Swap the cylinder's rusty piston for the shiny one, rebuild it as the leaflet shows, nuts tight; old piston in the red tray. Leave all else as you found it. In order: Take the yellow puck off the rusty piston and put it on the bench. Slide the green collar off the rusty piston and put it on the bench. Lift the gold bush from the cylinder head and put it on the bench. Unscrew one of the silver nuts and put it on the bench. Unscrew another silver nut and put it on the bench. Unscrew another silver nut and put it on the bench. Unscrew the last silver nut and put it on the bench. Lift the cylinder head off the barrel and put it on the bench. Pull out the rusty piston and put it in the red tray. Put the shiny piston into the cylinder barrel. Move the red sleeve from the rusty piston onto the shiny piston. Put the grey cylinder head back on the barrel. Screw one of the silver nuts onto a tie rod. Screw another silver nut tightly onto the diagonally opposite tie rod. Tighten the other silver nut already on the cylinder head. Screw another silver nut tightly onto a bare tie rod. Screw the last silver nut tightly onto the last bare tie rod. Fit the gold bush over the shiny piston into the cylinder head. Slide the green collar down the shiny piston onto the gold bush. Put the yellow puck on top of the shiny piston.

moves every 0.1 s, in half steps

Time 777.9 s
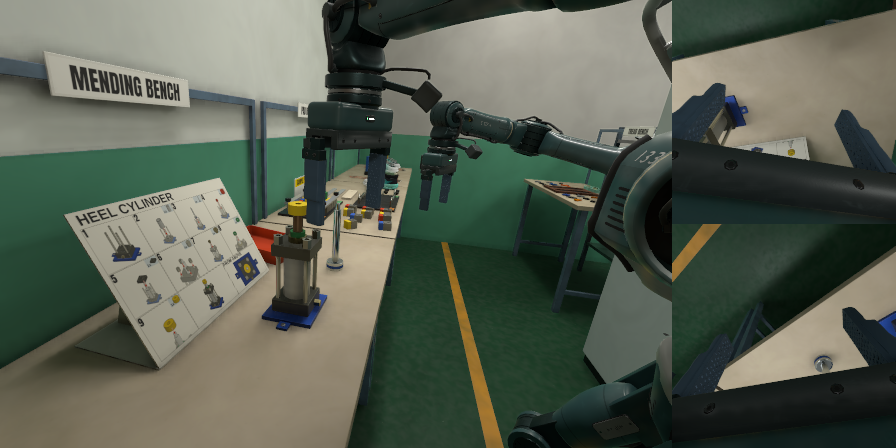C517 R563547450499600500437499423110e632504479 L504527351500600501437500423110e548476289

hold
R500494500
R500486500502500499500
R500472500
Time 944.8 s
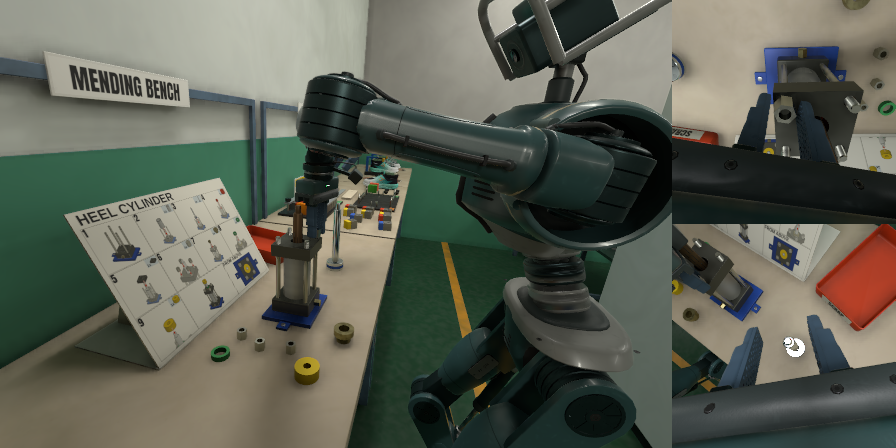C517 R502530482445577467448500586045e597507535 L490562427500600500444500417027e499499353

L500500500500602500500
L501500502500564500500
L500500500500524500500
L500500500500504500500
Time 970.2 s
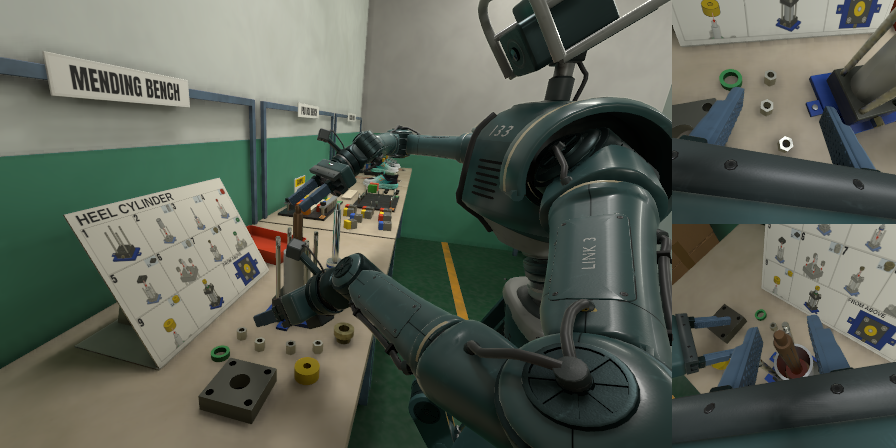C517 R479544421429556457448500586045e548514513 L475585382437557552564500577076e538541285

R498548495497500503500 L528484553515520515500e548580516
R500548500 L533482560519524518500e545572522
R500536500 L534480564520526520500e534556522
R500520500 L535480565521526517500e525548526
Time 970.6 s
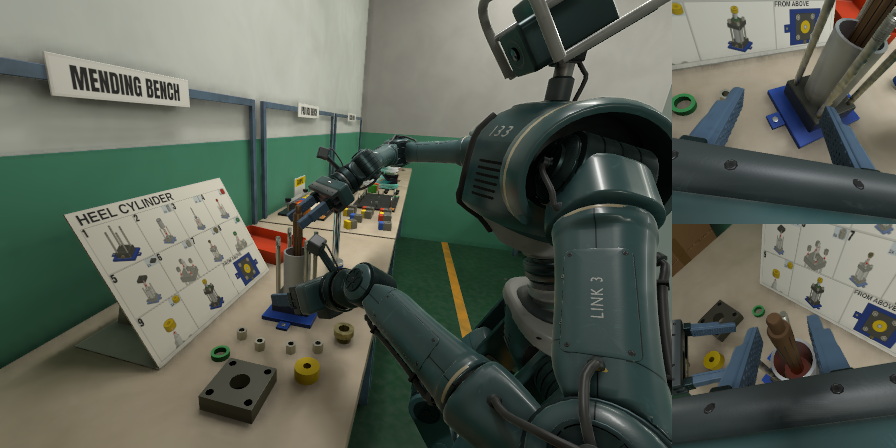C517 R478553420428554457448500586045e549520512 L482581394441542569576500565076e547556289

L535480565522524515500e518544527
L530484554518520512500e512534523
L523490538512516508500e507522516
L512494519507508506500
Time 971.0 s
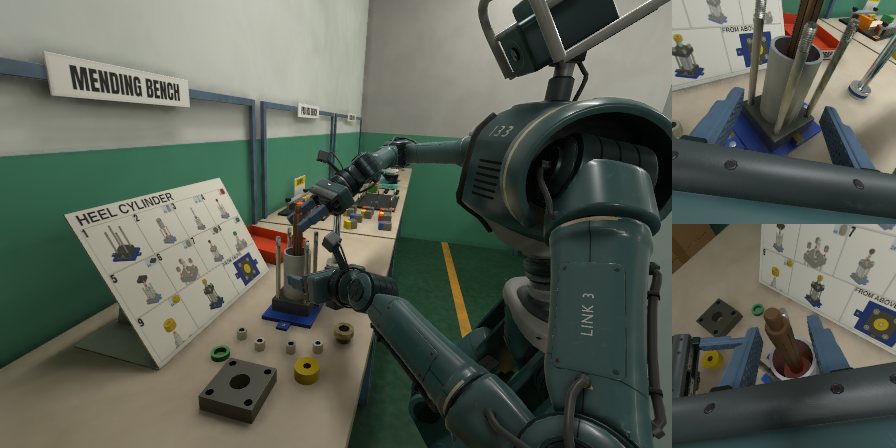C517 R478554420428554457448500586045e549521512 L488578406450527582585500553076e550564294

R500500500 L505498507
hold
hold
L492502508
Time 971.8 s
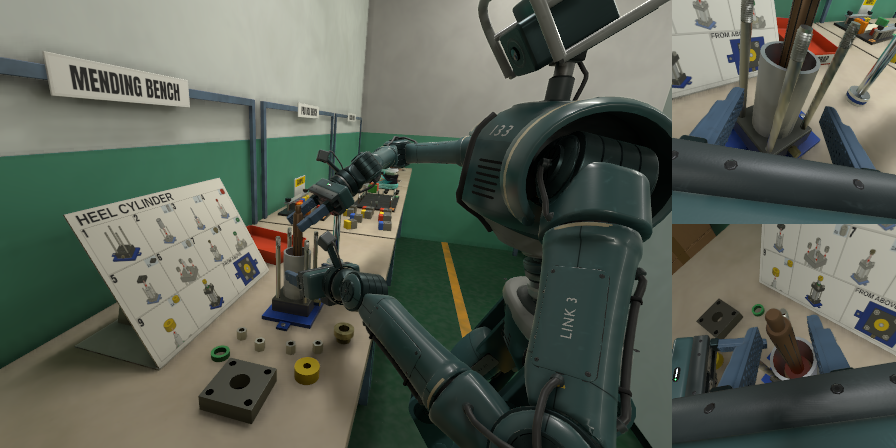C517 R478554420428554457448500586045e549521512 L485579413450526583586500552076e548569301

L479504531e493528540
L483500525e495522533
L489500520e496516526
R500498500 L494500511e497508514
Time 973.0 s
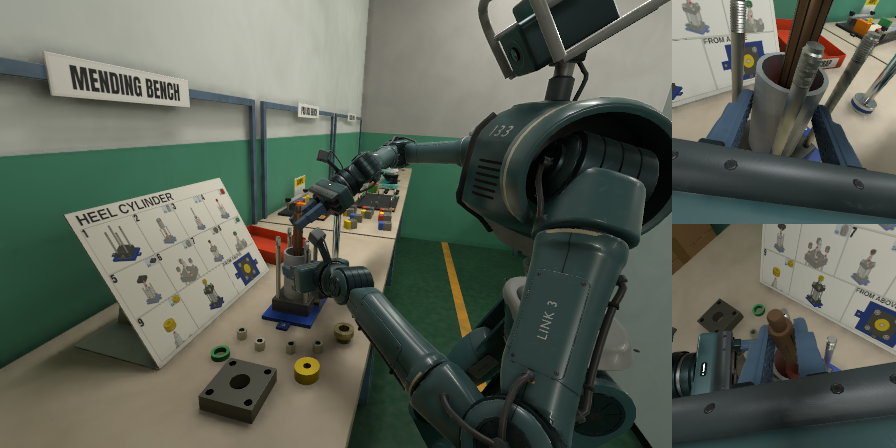C517 R478554419428554456448500585020e549521512 L481580419450526583586500552059e547574309

L500500500500500500490
L500506500e506506504
L500514500e511508506
R499492503 L500520500e511508506
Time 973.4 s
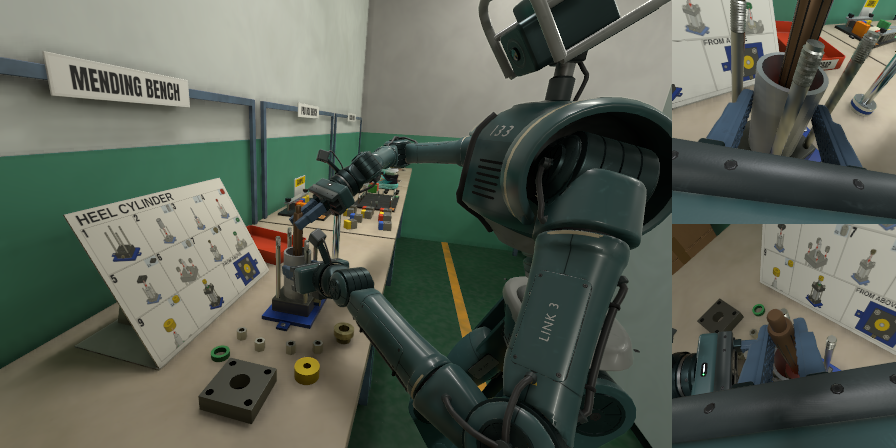C517 R478554420428554456448500585020e549521512 L481580419450524583586500552059e548575310

R501486502 L500526500e511508506
R500478500 L500528500e507506506
R500470500 Le503504503
L502528499493500494500
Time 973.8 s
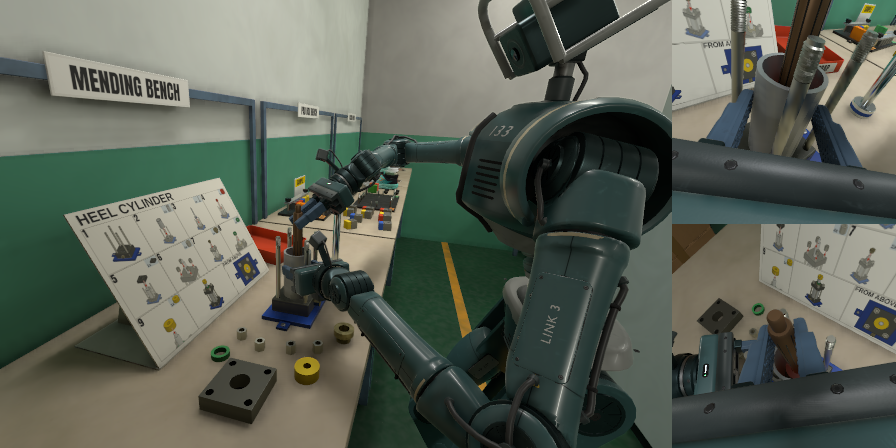C517 R478554420429556457449501586020e548520512 L481580419450522584586501552059e549575310

R500470500
hold
hold
hold
R500470500 L502530499
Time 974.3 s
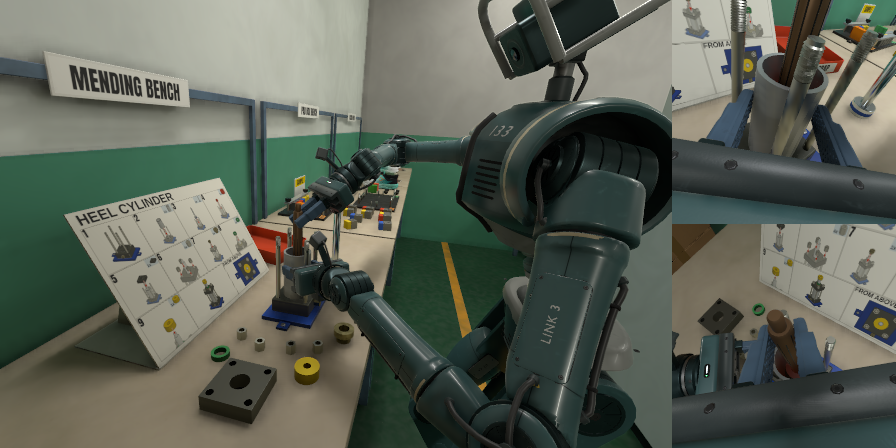C517 R478553420429556457449501586020e548520512 L481580419450522584586501552059e549576310

R498464501 L502532499
R498454501 L502534499
R501440502e499466503 L502536499e500500500
R503428503e499460503 Le501502502
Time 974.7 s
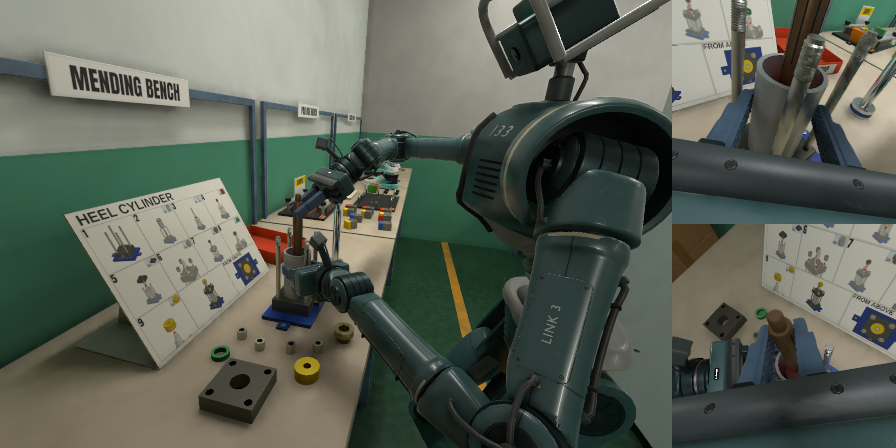C517 R478546420429556457448501586020e548516512 L481580419450521584586501551059e549575310

R502420504e503450503
R501420502
R499418503
R499420503
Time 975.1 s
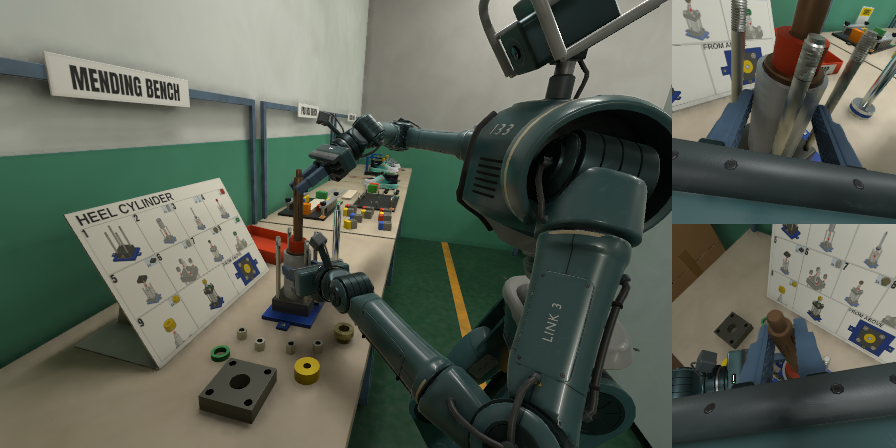C517 R478533420429556457448501585020e548508512 L481580419450520584586501551059e549575310

R499418503
R501418502
R501430502e505462496
R496438502e504466494
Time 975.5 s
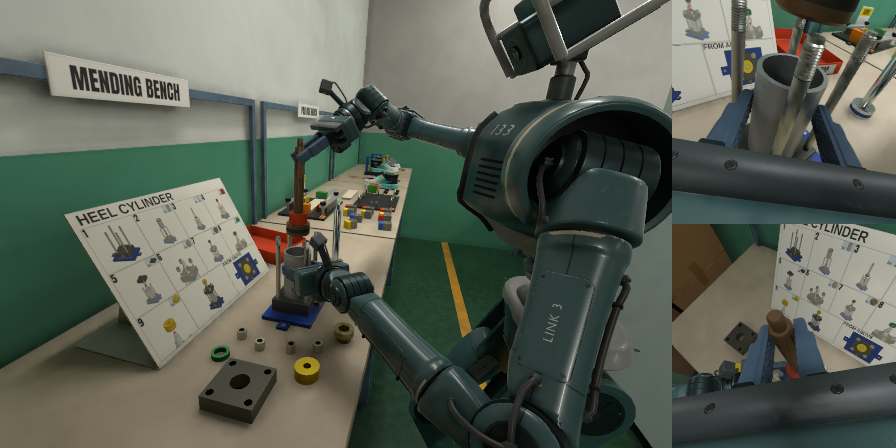C517 R479517420429555457448500585020e549499511 L481580419449520584586501552059e549575310

R496436502e504468494 L502534499
R496438506e505472496 L502528499
R494444516e509476500 L502520499
R486470532e515496513 L502512499
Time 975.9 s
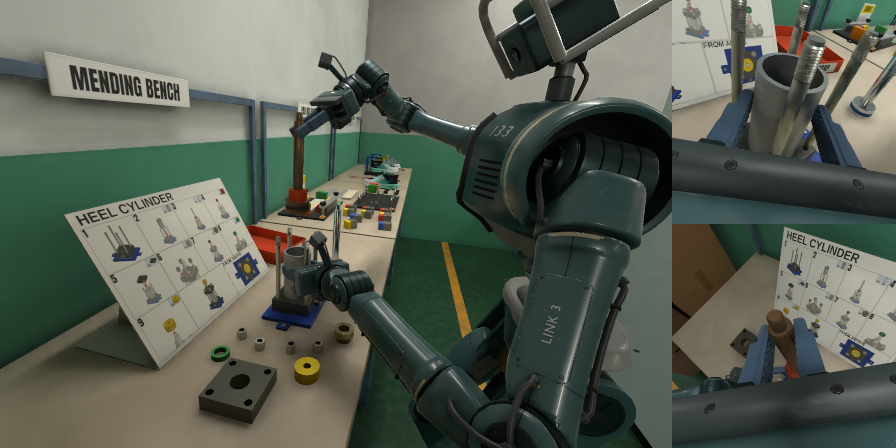C517 R478506421429555457448500585020e550493511 L481580419450522584586501552059e549576310

R479496553e521512523 L502506499
R473526573e530528535 L500504500
R470540585e537536540
R467548589500502500500e536540537 L500504500
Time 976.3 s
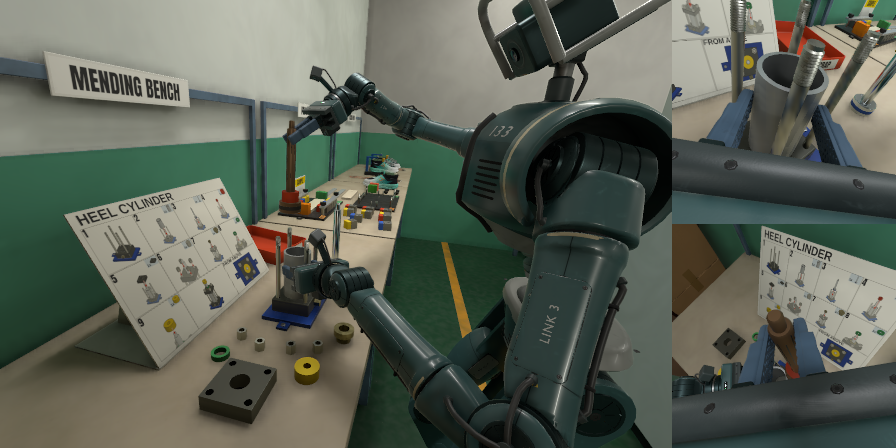C517 R471511438428554457448500586020e556499518 L481580419450525583586500552059e549576310

R467548589e533534529
R469550588e531534526
R468548591e529530522
R468546591e525528517
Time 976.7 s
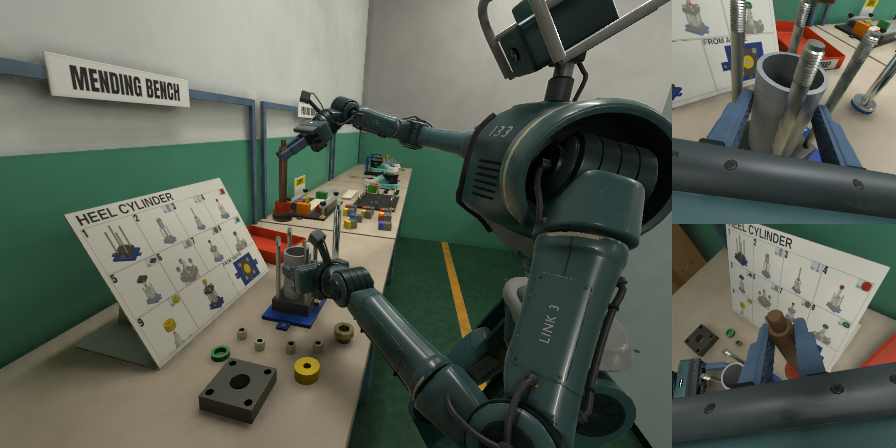C517 R464523457428554457449500586020e563506523 L481580419450525583586500552059e549576310

R468546591e522530515
R468546591e513532510
R467546589e506532504
R467548589e503532501
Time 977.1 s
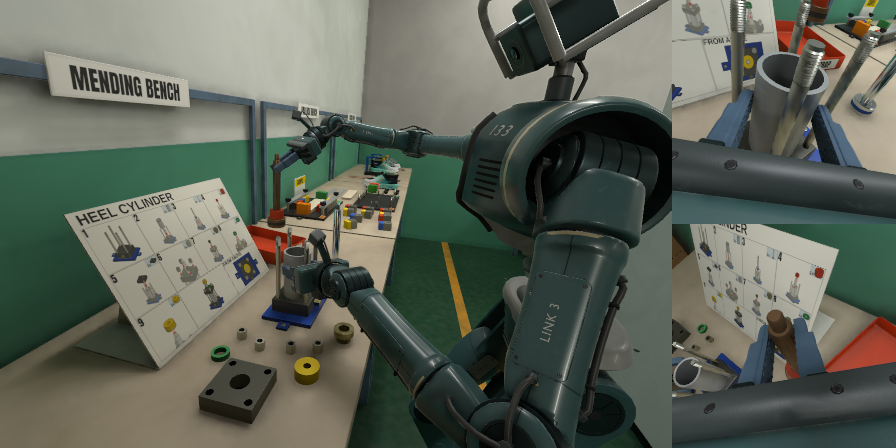C517 R456534477428555457449500586020e566513526 L481580419450525583586500552059e549575310

R467546589e499528498
R468546591e490530493
R468544586e482528488
R471544583e478524485
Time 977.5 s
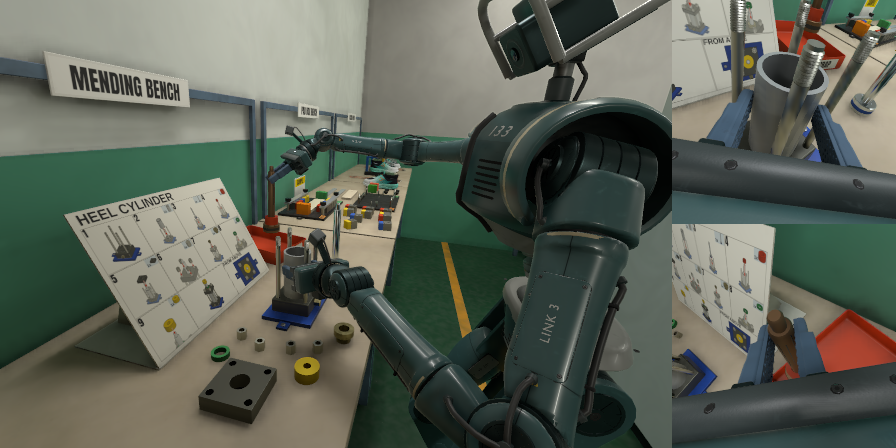C517 R449545496428555457449500586020e564520524 L481580419450525583586500552059e549575310

R473536573e475518483
R481526552
R488514532
R495504513
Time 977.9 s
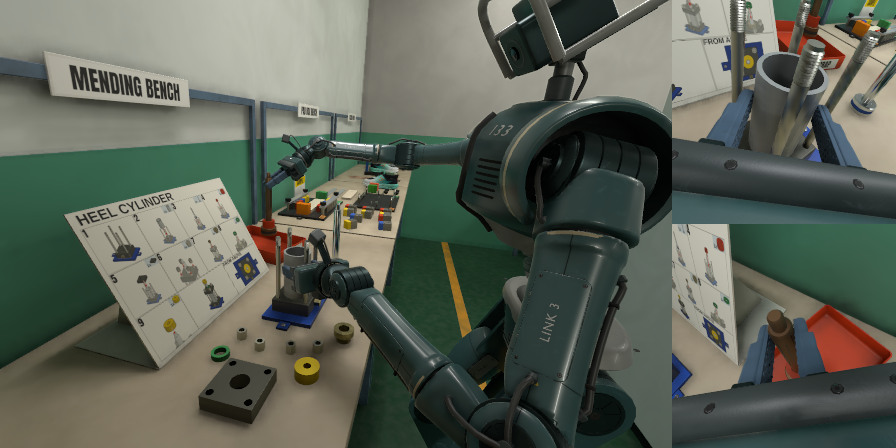C517 R445551507428555458449500586020e559523521 L481580419450525583586500552059e549575310

hold
hold
hold
L500500500500500500500
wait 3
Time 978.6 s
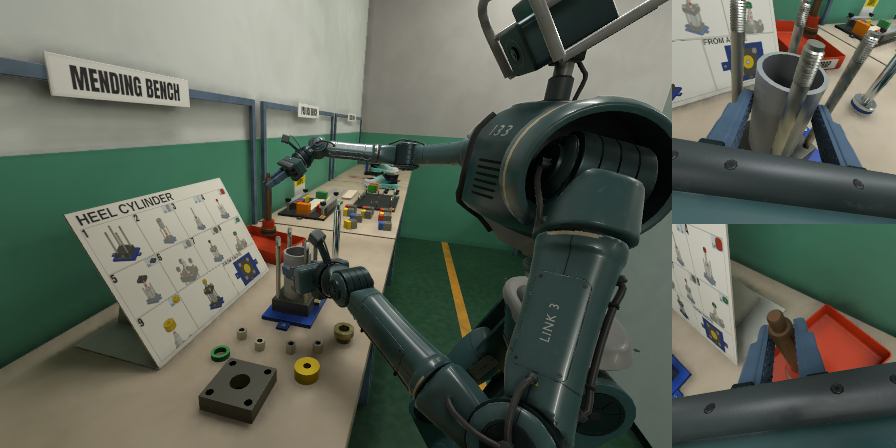C517 R445551506428555458449500586020e559523520 L481580419450525583586500552059e549575310

R503492501 L500500500500500500517
R503494501 L501500497
R503512501 L507502490499500498500
R502534499 L515502478
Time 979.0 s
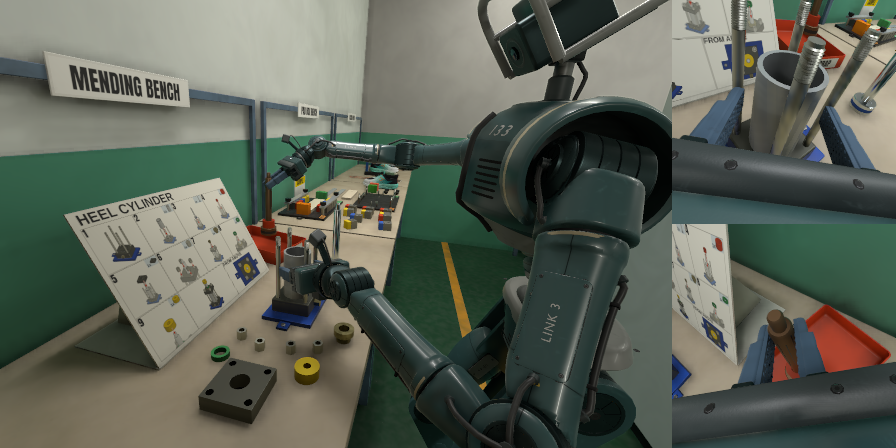C517 R445552507428555458449499586020e559524520 L481580418450526583586500551076e549575309

R502548499 L524502459
R499552498 L531502445497498497500
R499542498 L528504444488490492500
R500528500 L518506446479484487500
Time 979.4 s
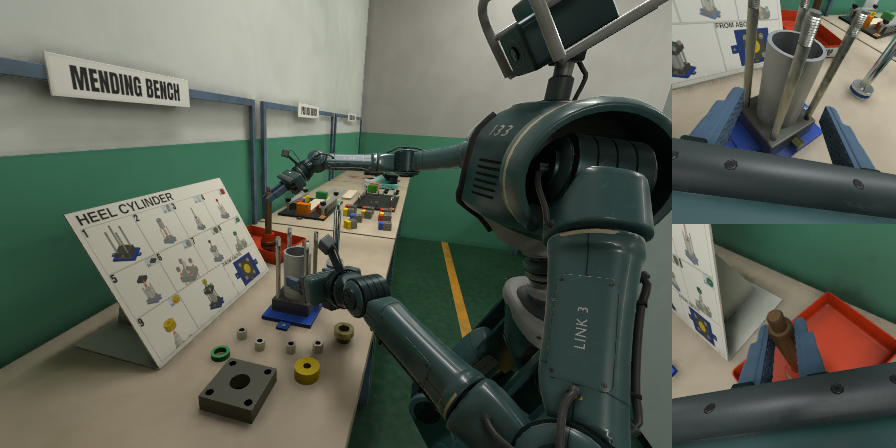C517 R444563506428555458449500586020e559529519 L487581408449531580584500554076e556572301

R503516501 L503510446475480483500
R503512501 L489512446475480483531
R502506499 L479514446477480482500e485492496
L473516448476480480500e472490497
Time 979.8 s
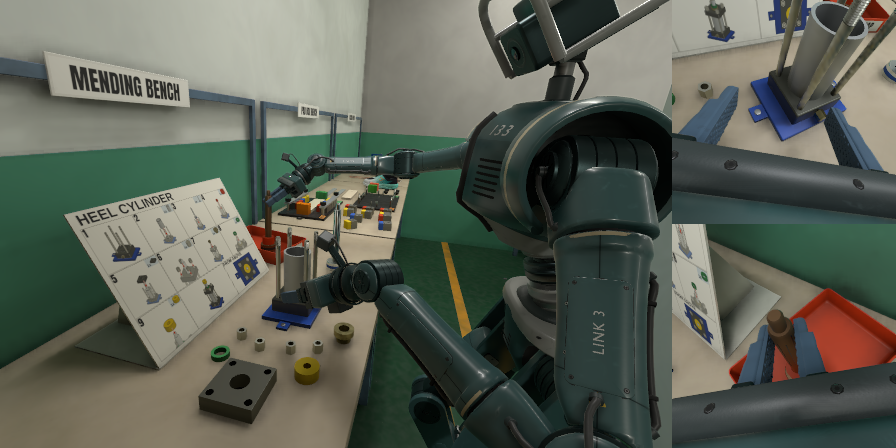C517 R444565507428555458450500586020e558530518 L486583396443551565575500566091e558572300

L469516450477480477500
L471516449479480477500
L472516447479480477500
L472516445480480478500
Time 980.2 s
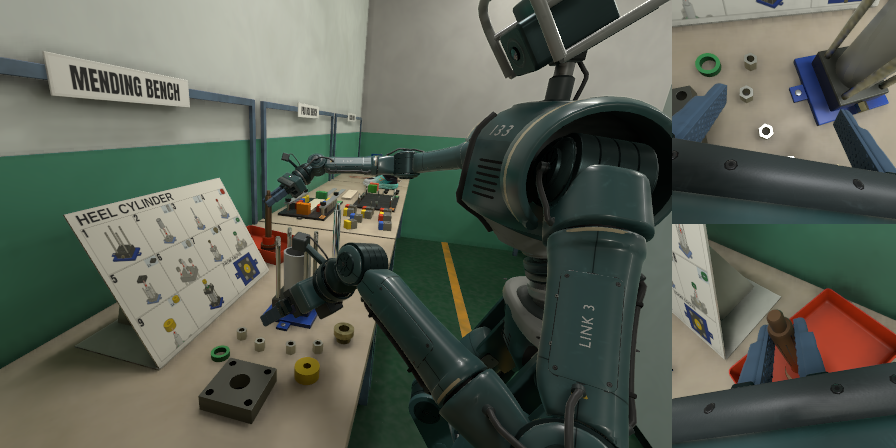C517 R445565507427555458450499586020e558530518 L480587385446570547565499576107e551570300

L468514442483476481500
L464514437488470483500
L460514433492468486500
L458514429492468486500
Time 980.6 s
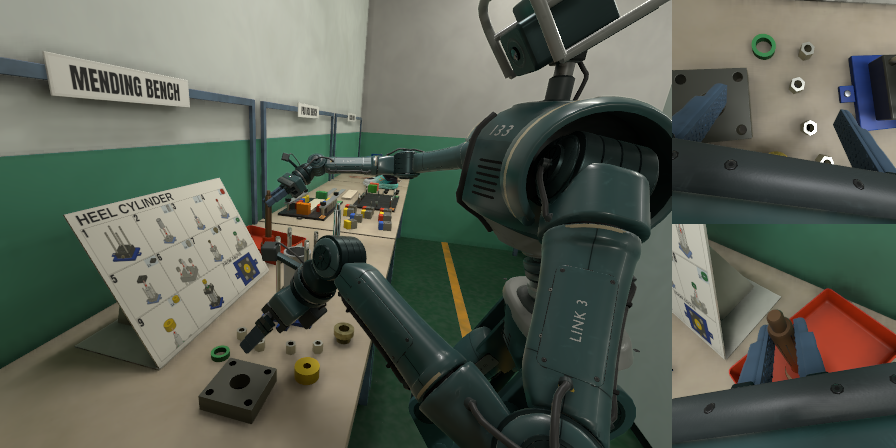C517 R445565507427555458450499586020e558530518 L472590371448580529547499588107e547568301

L460514428492468486500
L462514434494470487500
L471510449496476491500
L481506467498484495500
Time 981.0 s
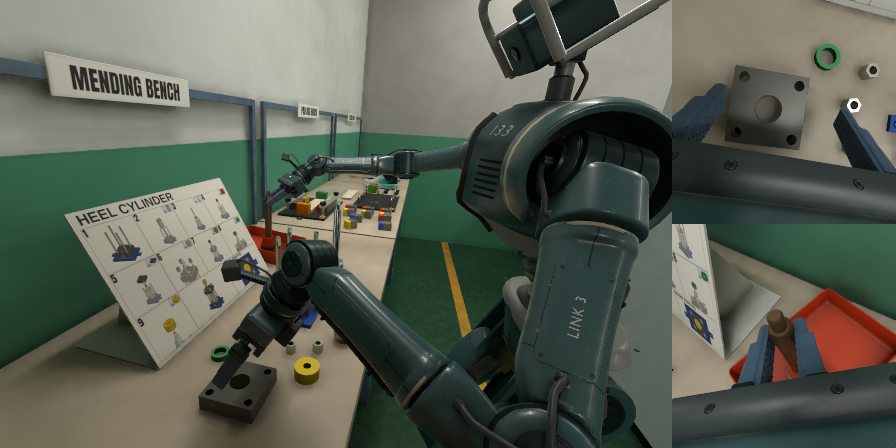C517 R445565507427555458450499586020e559530518 L464593357451586514527500596107e545566301

L491504484
L496502495499498498500
hold
hold
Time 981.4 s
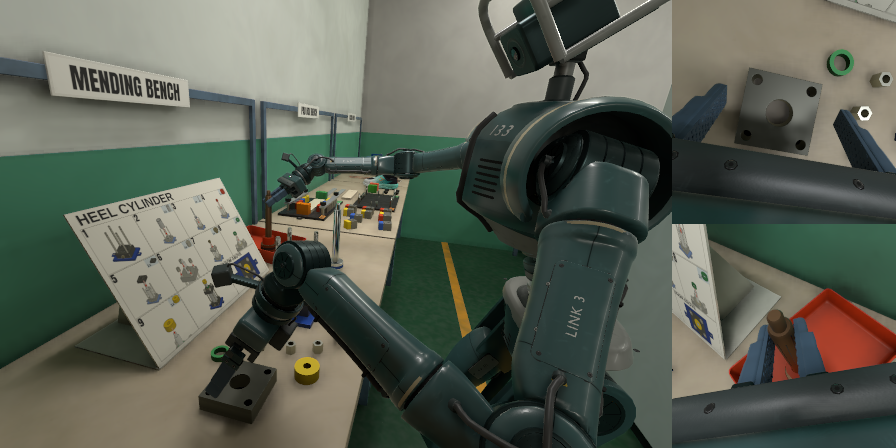C517 R445565507427555458450499586020e559530518 L463593355452587512524500597107e544566301

R500498500
hold
hold
hold
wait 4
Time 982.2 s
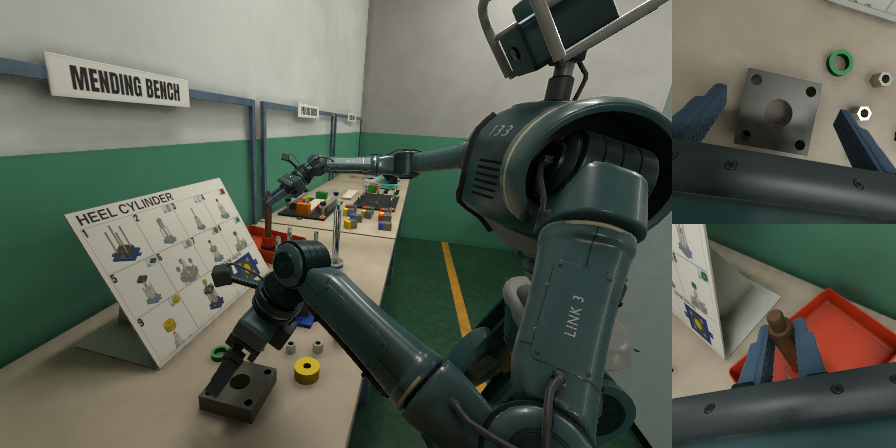C517 R444565507428555458449500586020e558530518 L463593355452587512524500597107e544566301

R502496499500500500533
R500500500
hold
hold
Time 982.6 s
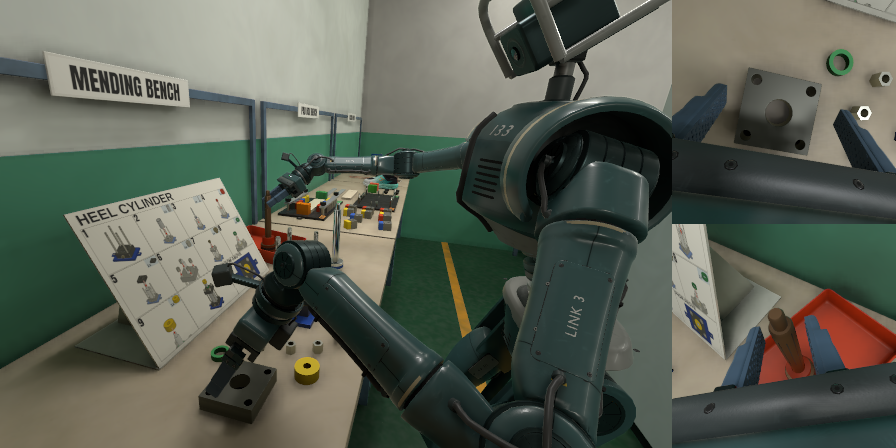C517 R444565507428555458450500586045e558530518 L463593355452587512524500597107e544566301

hold
hold
hold
R508504503
R517508508
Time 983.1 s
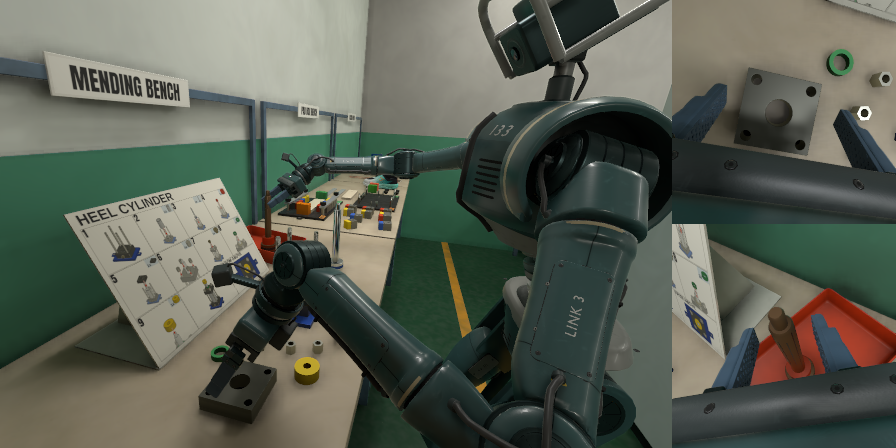C517 R445565507428555458449500586053e559530519 L463593355452587512524500597107e544566301

R530504518
R543496523
R547474523501500497500
R544452516503498492492
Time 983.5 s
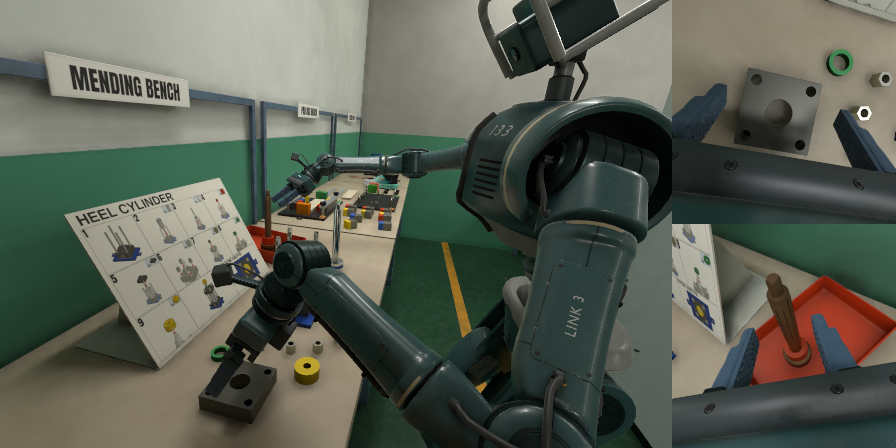C517 R452565511428555458450499586053e567529524 L463593355452587512524500597107e544566301

R552442499506498489500
R567444479508498488500
R579458461508498488500
R582474447505498487500
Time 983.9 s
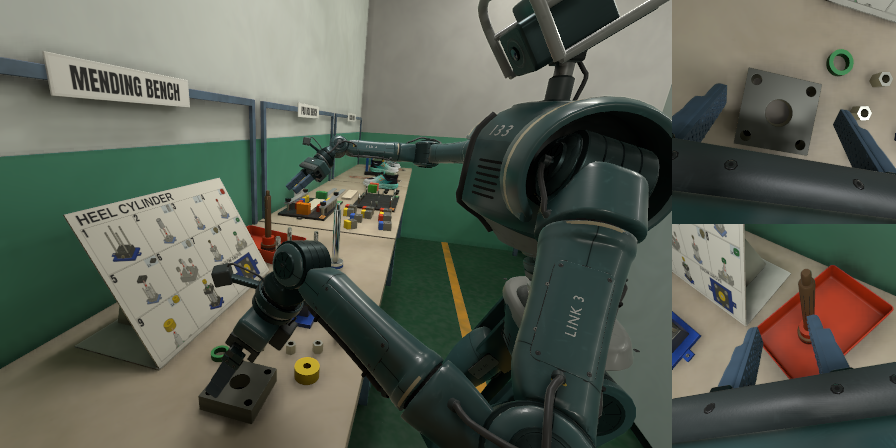C517 R467552508433563461449499586045e579521531 L463593355452587512524500597107e544566301

R581488436505498487500
R580494432506498489500
R579496431506498489500
R579496431506498489500
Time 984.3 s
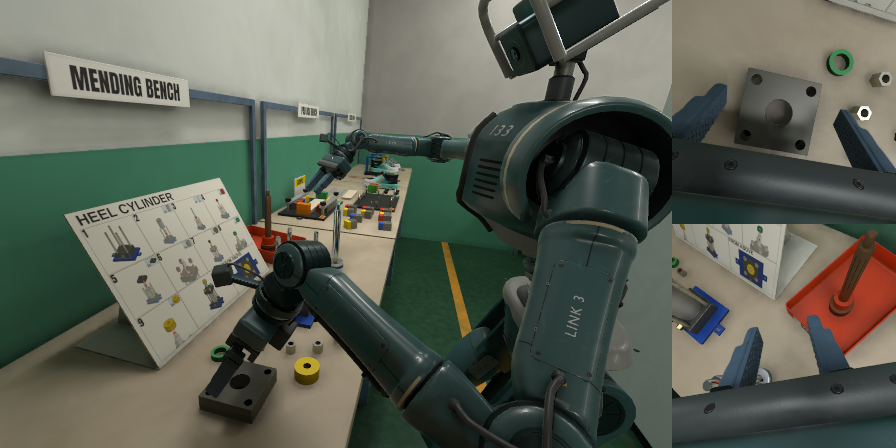C517 R484550494439570463448500585045e590517534 L463593355452587512524500597107e544566301

R576496434506496489500
R568496442505496491500
R553498453503498492500
R535498470502500495500
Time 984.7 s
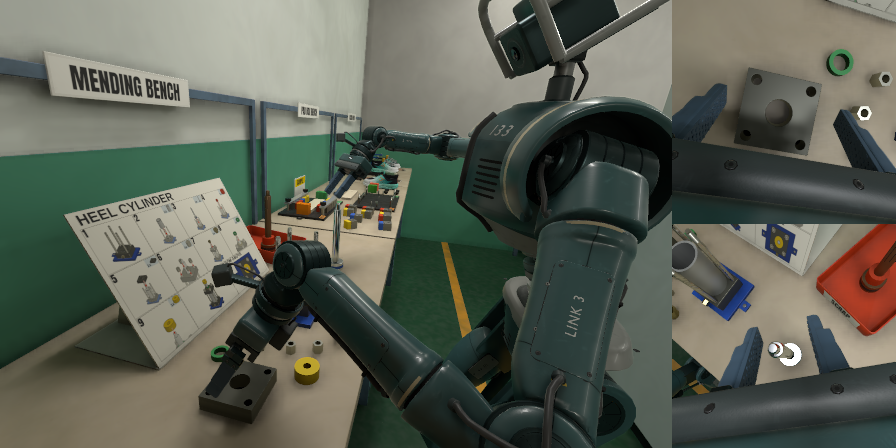C517 R499550481445576465447500585045e596515535 L463593355452587512524500597107e544566301

R517498484
R507500495
hold
hold
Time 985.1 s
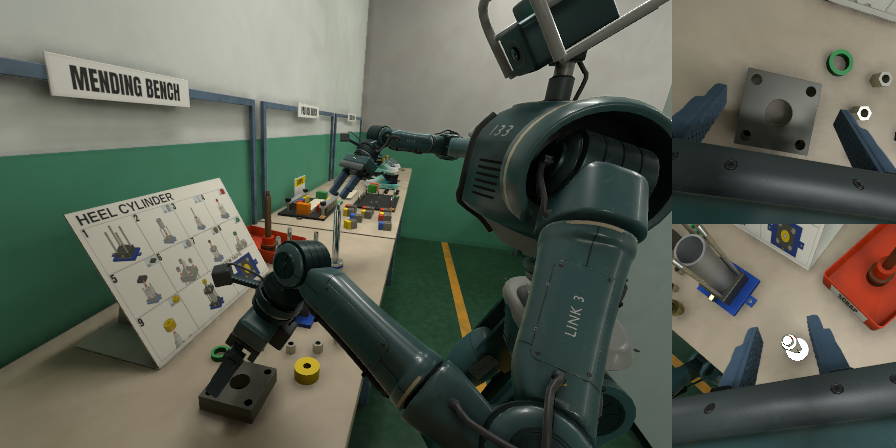C517 R501550479445576466447500585045e597515535 L463593355452587512524500597107e544566301

R500502500e497510499 Le497510499
R500510500
R500520500
R500536500
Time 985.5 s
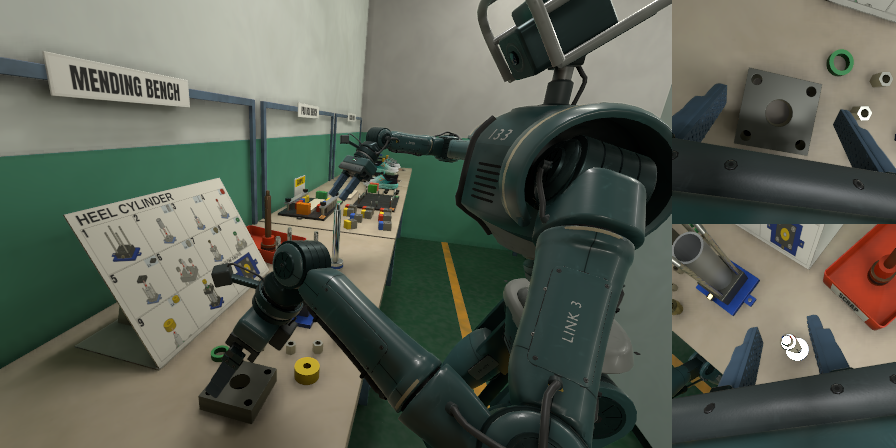C517 R501552479445576465447500585045e597517535 L463593355452587512524500597107e543567301

R503552501
R501554502
R500550500
R499540498
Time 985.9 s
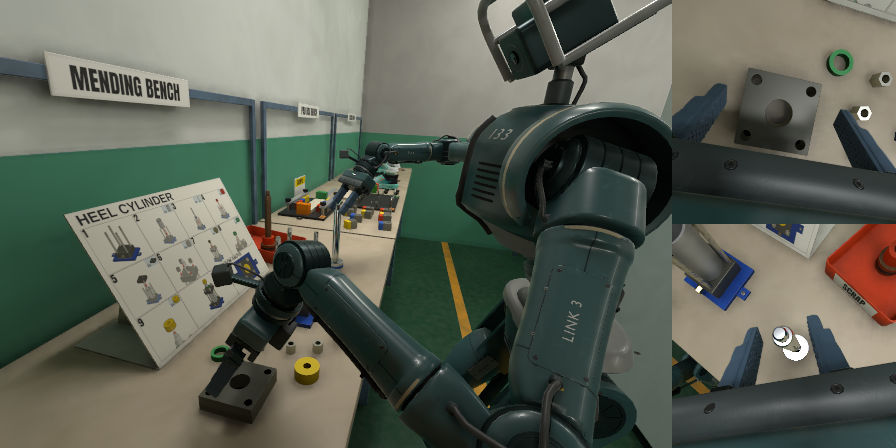C517 R501563479445576465446500584045e597519535 L463593355452587512524500597107e543567301

R500528500
R501516502
hold
hold
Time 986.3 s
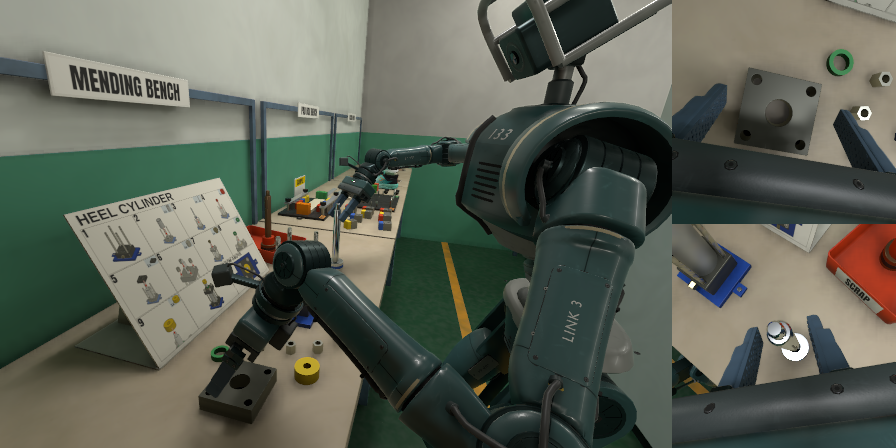C517 R501567479445576465447500584045e597520535 L463593355452587512524500597107e543567301

R500500500502500499460
R500500500500500500460
R499498498500498500460
R500500500500500500463
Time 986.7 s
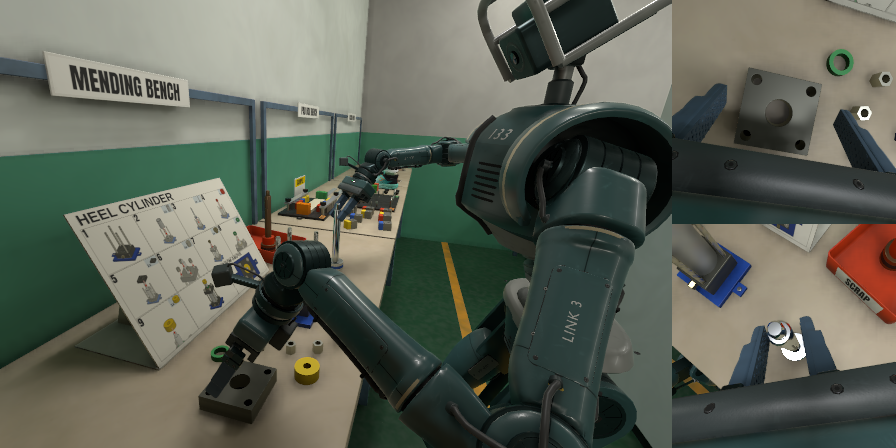C517 R501567479446577466446500584027e597520535 L463593355452587512524500597107e543567301

hold
hold
hold
hold
R500490500
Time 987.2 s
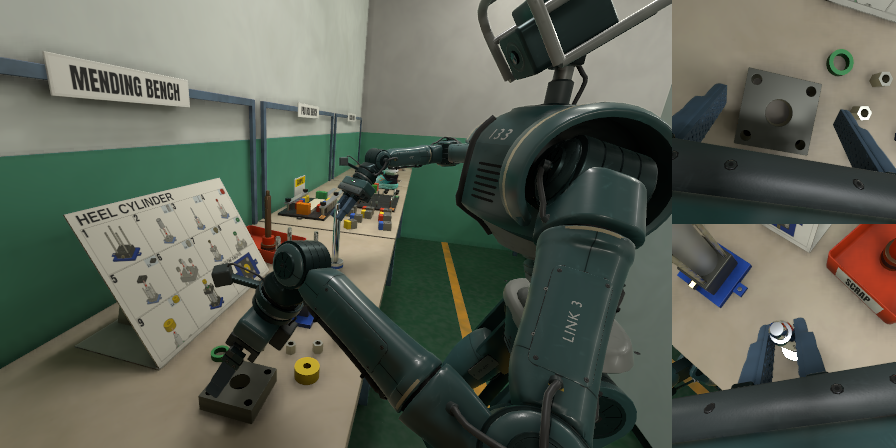C517 R501567479445576466446500584020e597520535 L463593355452587512524500597107e543567301

R500474500
R497444499
R497420493
R495406474
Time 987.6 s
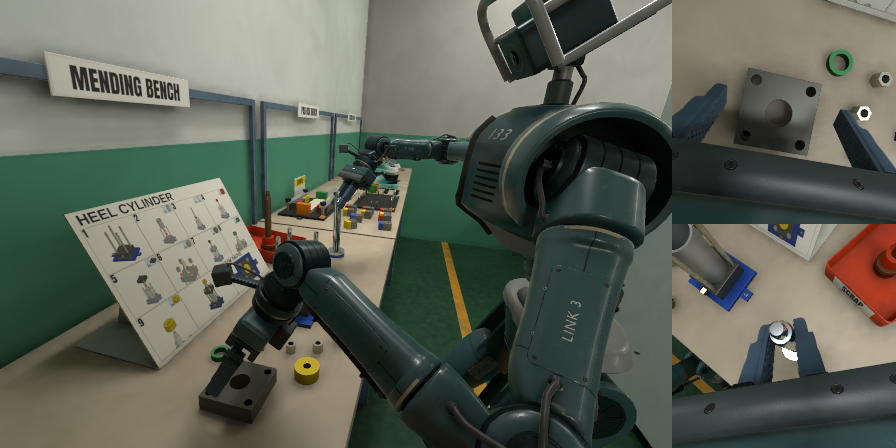C517 R501555478447577466447500585020e596518535 L463593355452587512524500597107e543567301

R492406451
R488416433e445478494
R487426425
R486428423
